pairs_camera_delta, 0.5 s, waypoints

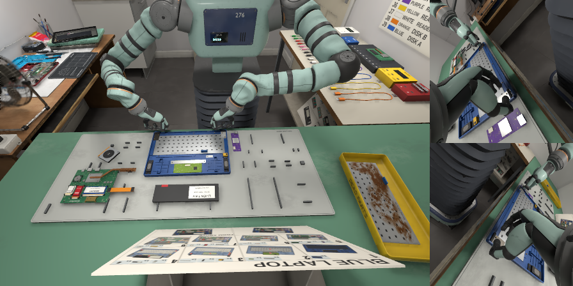R -228 -49 797, -14 67 73, 99 12 7, 14, tips 14 21 91, 14 58 92, 6 37 62. L 33 -55 799, 15 66 74, 98 -18 -4, 13, tips 14 -21 91, 15 -57 92, 5 -37 62. Base. Camera 581, -1 -68 -73

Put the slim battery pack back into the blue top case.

R: position x=+0 y=+3 z=-39 rotation rx=+0.1 ry=-0.3 rz=-0.3 grip=-1 thumb thumb_x=+0 thumb_y=+1 thumb_z=+0 index index_x=+0 index_y=+0 index_z=+0 middle middle_x=+0 middle_y=+0 middle_z=-1 | L: position x=+0 y=+0 z=-37 rotation rx=+0.1 ry=+0.1 rz=+0.0 grip=+1 thumb thumb_x=+0 thumb_y=+0 thumb_z=+0 index index_x=+0 index_y=+1 index_z=+0 middle middle_x=+0 middle_y=+0 middle_z=-1 | base forward=+0 left=+0 turn_left=+0.0
